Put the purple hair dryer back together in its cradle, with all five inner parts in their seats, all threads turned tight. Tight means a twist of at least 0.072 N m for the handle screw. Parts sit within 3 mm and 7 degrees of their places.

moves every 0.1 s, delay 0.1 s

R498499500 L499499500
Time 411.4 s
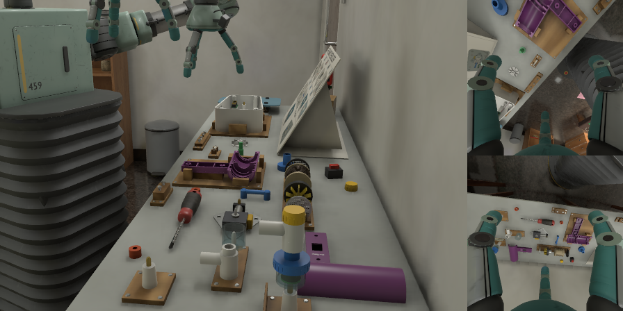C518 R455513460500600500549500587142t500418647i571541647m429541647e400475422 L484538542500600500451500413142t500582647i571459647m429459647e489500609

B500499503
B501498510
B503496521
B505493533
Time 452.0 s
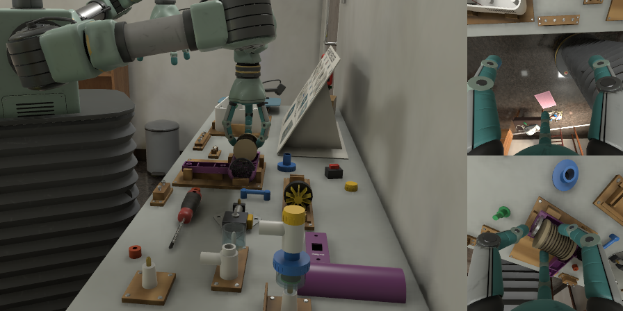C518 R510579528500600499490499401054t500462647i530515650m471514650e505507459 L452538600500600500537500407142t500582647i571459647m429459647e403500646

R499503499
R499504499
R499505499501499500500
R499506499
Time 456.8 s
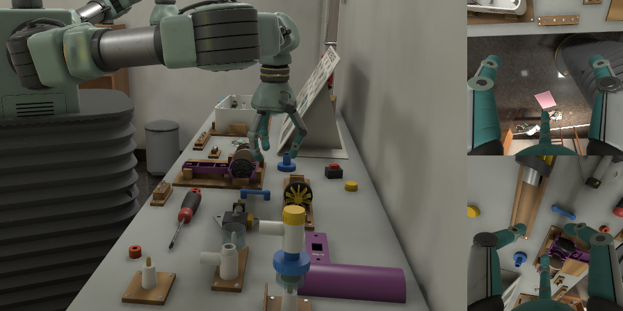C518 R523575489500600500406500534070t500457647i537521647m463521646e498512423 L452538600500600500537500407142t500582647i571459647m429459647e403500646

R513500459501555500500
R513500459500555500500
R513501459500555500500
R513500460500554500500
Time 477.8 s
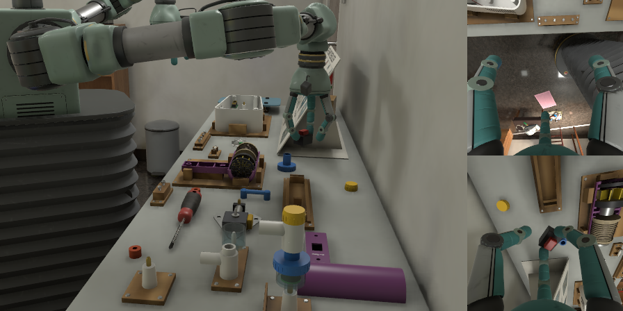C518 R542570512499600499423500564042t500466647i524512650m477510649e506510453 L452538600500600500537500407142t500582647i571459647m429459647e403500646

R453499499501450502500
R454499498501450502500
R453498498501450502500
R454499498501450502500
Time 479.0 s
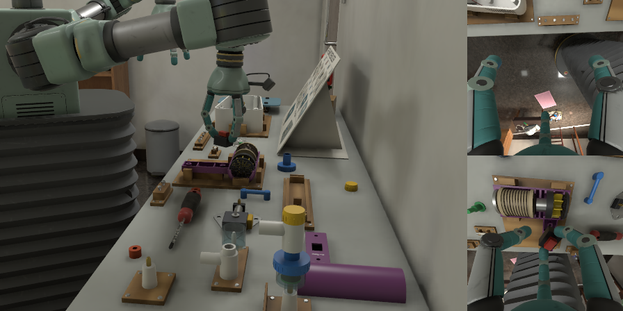C518 R495570510495600498453496412042t500466647i524512650m477510649e503504442 L452538600500600500537500407142t500582647i571459647m429459647e403500646

R468514499501466502500
R480523499501479501500
R490527499
R497520499
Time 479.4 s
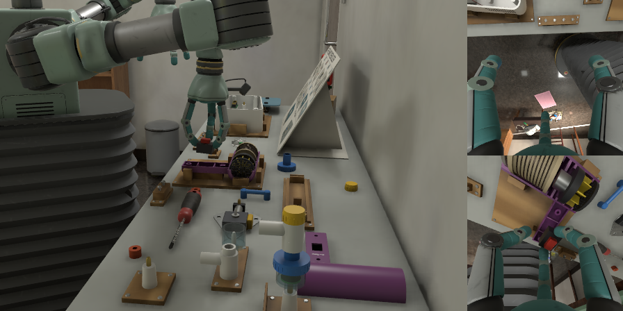C518 R486576510495600497488497401042t500466647i524512650m477510649e503505444 L452538600500600500537500407142t500582647i571459647m429459647e403500646

R499510499
hold
hold
R499499499
hold
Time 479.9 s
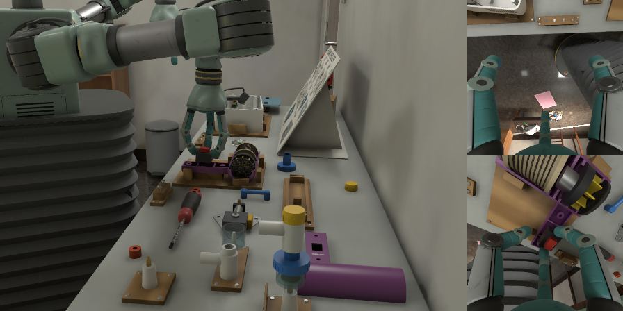C518 R485580510495600498489497401042t500466647i524512650m477510649e504509444 L452538600500600500537500407142t500582647i571459647m429459647e403500646

hold
hold
R500499499
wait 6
R499500500500499499500
R499501501501498497500
R499502501501497496500
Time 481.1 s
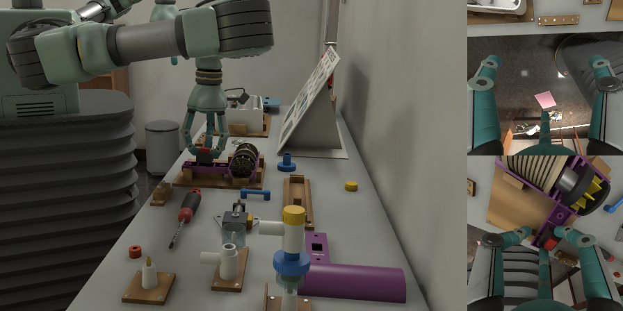C518 R486580510495600498489497401042t500466647i524512650m477510649e504509444 L452538600500600500537500407142t500582647i571459647m429459647e403500646

R499502501501498496500
R499502500
R499503499500499498500
R499503499
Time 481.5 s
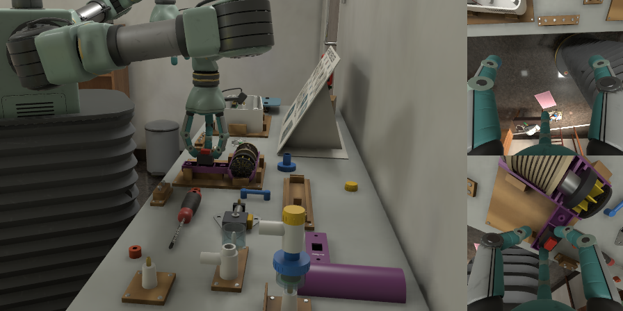C518 R486581511499600499492499400042t500466647i524512650m477510649e504509445 L452538600500600500537500407142t500582647i571459647m429459647e403500646

R499503499
R499504500
R499505499
R499505499
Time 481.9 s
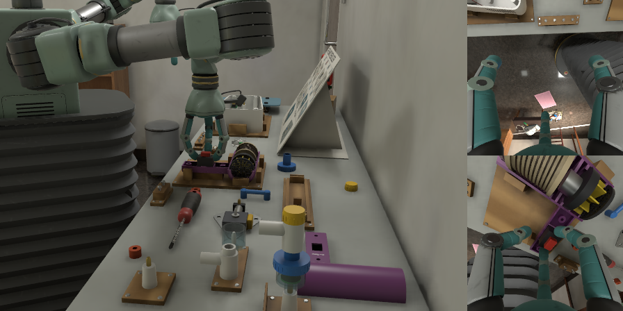C518 R486583511500600498492499400042t500466647i524512650m477510649e504510445 L452538600500600500537500407142t500582647i571459647m429459647e403500646

R500505499
hold
R499502499
hold
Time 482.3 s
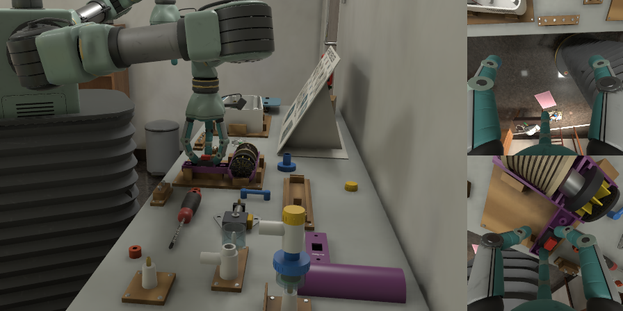C518 R486585511500600498492498400042t500466647i524512650m477510649e505511445 L452538600500600500537500407142t500582647i571459647m429459647e403500646

hold
R499499500
hold
Ri502501500m498501500
Ri504502500m496502500
Ri505503500m495503500
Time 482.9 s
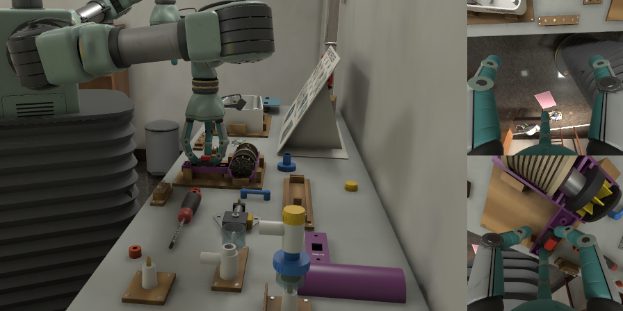C518 R486585511500600498492499400043t500466647i525512650m476511649e505511446 L452538600500600500537500407142t500582647i571459647m429459647e403500646

hold
Ri501501499m500502499
Ri499501498
Ri499501498m502501498
Rm501501499
Ri500501499m500501499
Ri500501499
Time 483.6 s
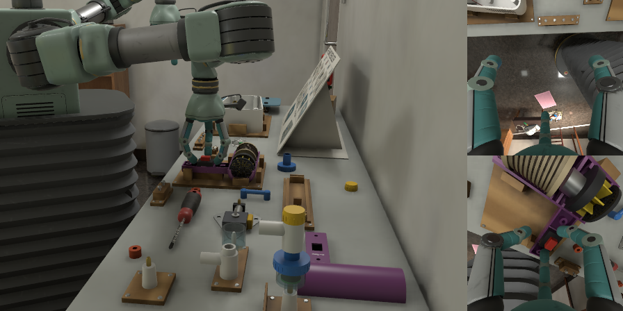C518 R486585511500600498492499400047t500466647i528515647m474514647e505511446 L452538600500600500537500407142t500582647i571459647m429459647e403500646

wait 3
R499482499t500497500i505503500m494504500
R500466498
R501455496500502500500
R503457491500504500500
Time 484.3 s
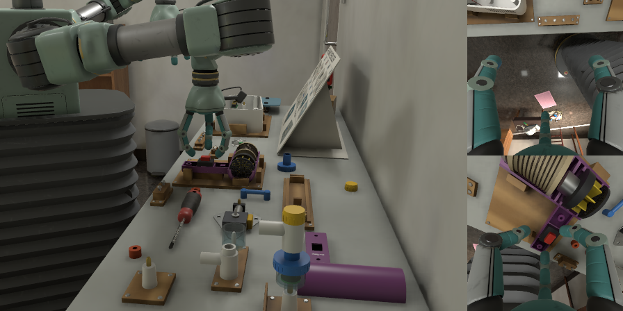C518 R486578510500600499492499400056t500464647i531518647m469518647e504508445 L452538600500600500537500407142t500582647i571459647m429459647e403500646

R511470477500512500500
R519484461501519500500
R526495447500526500500
R529499440500529500500
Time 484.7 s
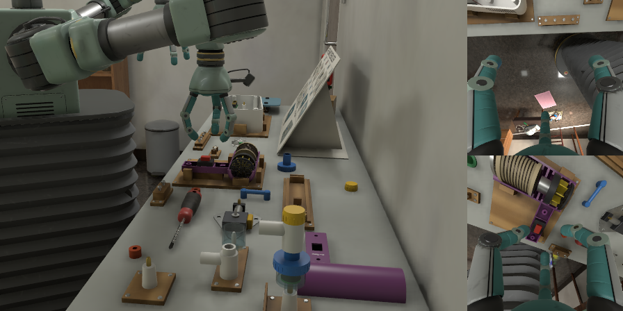C518 R490569502500600499477499403058t500463647i532518647m468518647e501502436 L452538601500600500537500407142t500582647i571459647m429459647e403500646

R531499438500531499500
R531499438500532499500
R531499438500531499500
R531499438500531500500e469508456
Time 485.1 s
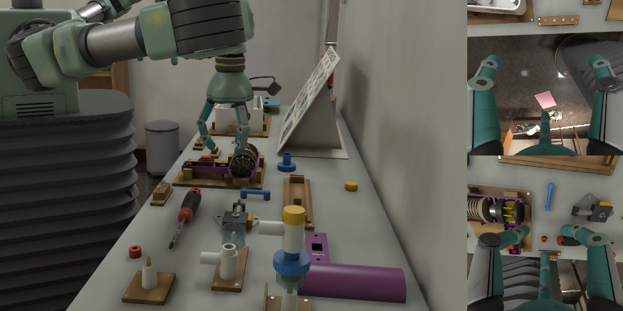C518 R501569482500600500444500417058t500463647i532518647m468518647e492506415 L452538600500600500537500407142t500582647i571459647m429459647e403500646

R531499438500531500500
R531499438500531500500
R531499439500531499500
R531499439499531499500
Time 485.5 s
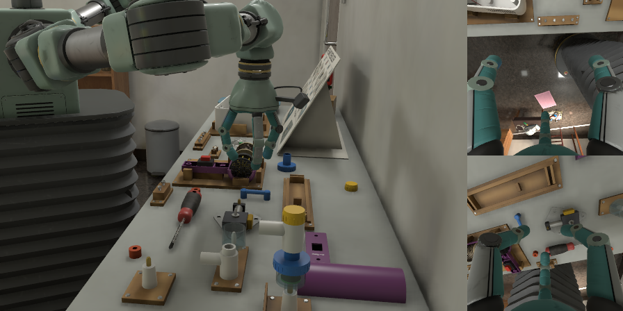C518 R512569461499600500418500443058t500463647i532518647m468518647e481509399 L452538600500600500537500407142t500582647i571459647m429459647e403500646

R530499439499532499500
R530499439499532500500
R531499439500531500500
R531499440500530500500
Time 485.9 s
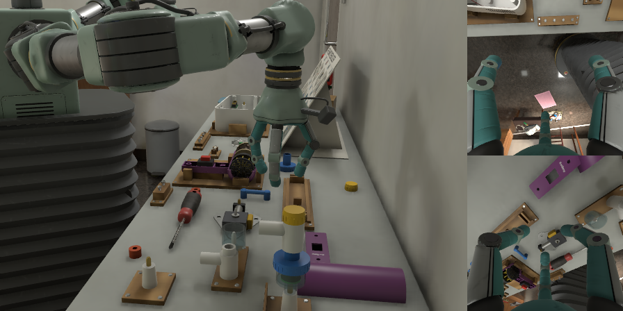C518 R523569440500600500403500477058t500463647i532518647m468518647e473514391 L452538600500600500537500407142t500582647i571459647m429459647e403500646

R527500445500527500500
R522504455499523499500
R514516471499515499500
R506528486
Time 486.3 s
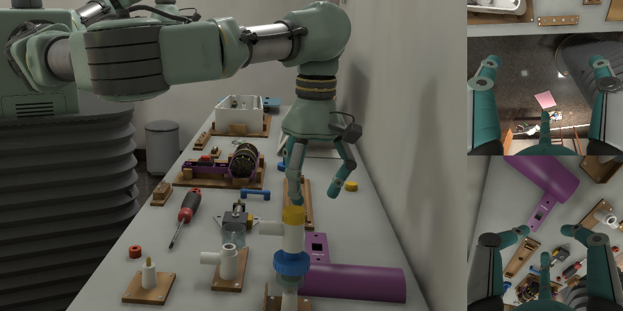C518 R533571422500600501400499508058t500463647i532518647m468518647e470516389 L452538600500600500537500407142t500582647i571459647m429459647e403500646

R501536496
R499535500
R499524501
hold
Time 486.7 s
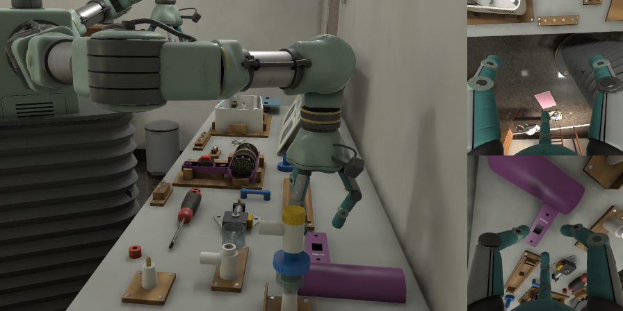C518 R534582420500600500401500512058t500463647i532518647m468518647e470519389 L452538600500600500537500407142t500582647i571459647m429459647e403500646

hold
R498499501
hold
hold
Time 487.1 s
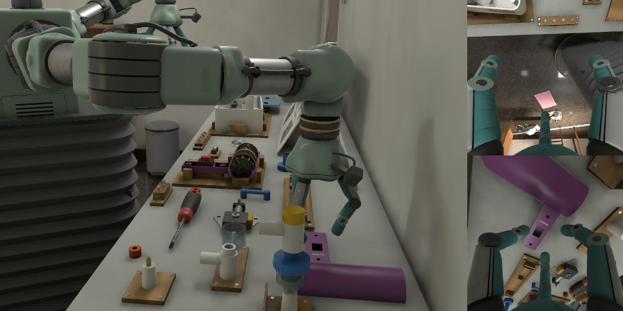C518 R534584420500600500401500511058t500463647i532518647m468518647e470520389 L452538600500600500537500407142t500582647i571459647m429459647e403500646

hold
hold
R498497501
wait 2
R499498501
hold
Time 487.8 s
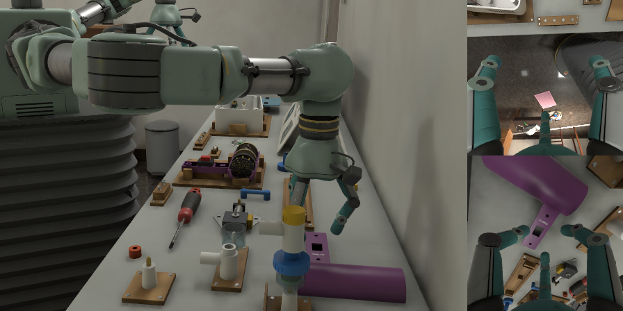C518 R534584420500600500401500511058t500463647i532518647m468518647e470520388 L452538600500600500537500407142t500582647i571459647m429459647e403500646

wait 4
R500511501
R502523502
R502530502e510503508
R501527502500501500500
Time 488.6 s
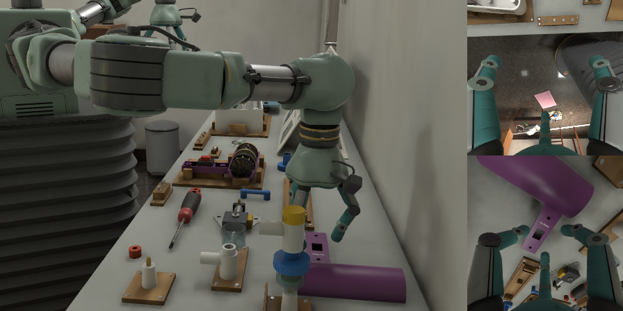C518 R534589420500600500401500511058t500463647i532518647m468518647e471520389 L452538600500600500537500407142t500582647i571459647m429459647e403500646

R499517501
R498507500
hold
hold
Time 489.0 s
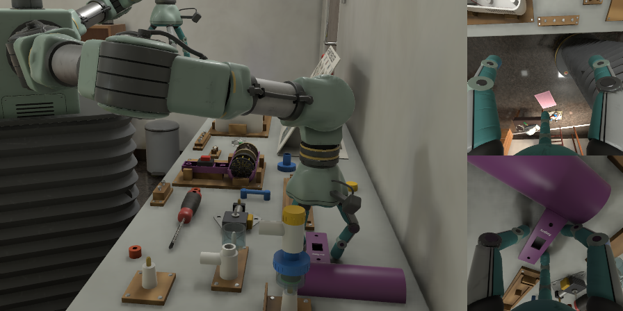C518 R535595421500600500401500512058t500463647i532518647m468518647e472521390 L452538600500600500537500407142t500582647i571459647m429459647e403500646

hold
Rt500505500i492495500m509495500
hold
Ri492495500
Rt500503500i493496499m506496499
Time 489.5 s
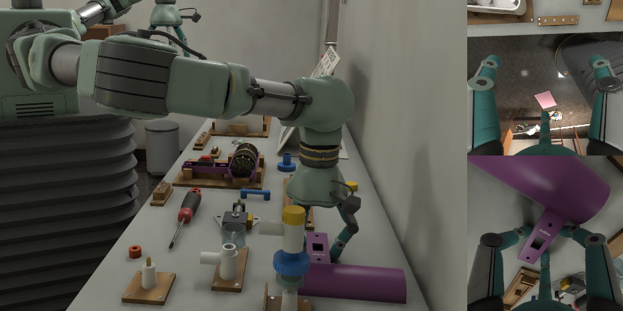C518 R535595420500600500401500512049t500466647i528516647m473516647e472521390 L452538600500600500537500407142t500582647i571459647m429459647e403500646

Rt500505499i491495498m507495498
Rt500507498i490494498m508494497
Rt500509498i491493498m508493497
Rt500511497i493493498m507493497
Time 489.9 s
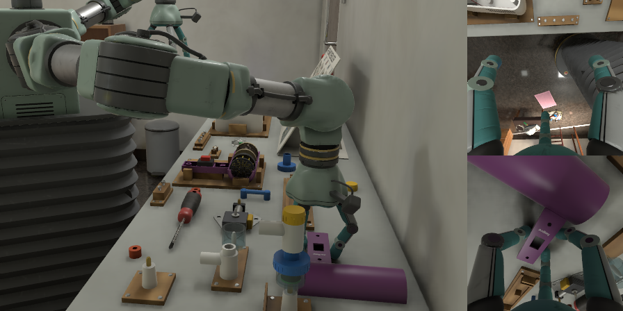C518 R535595420500600500401500512042t500466647i522514647m478514647e472521390 L452538600500600500537500407142t500582647i571459647m429459647e403500646

Rt500512496i496492497m505493497
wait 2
R499481501
R499463501
R499444501
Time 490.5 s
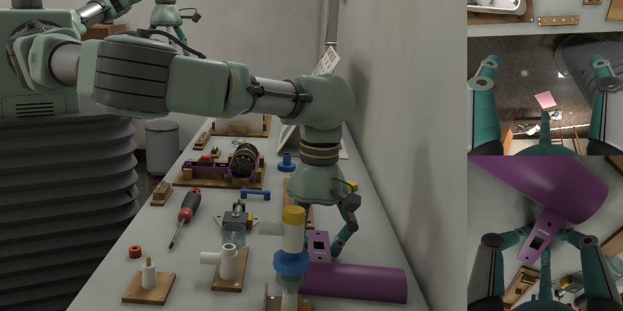C518 R535593420500600500401500512039t500466647i520513647m479513646e472521390 L452538600500600500537500407142t500582647i571459647m429459647e403500646

R498439501
R496450504500498500500
R493467510499494500500
R485485525499486500500
